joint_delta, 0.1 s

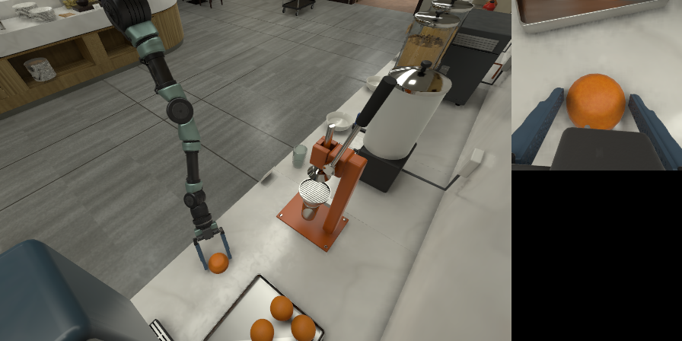R joints -2 35 111 29 43 -19 -131, 505 -200 18, 65 -29 -70, -40 -91 0, 80. Torso joints 955. Camera 849 -359 887, -45 50 -74, 76 65 -2

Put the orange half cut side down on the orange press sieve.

R504500499497500501498497
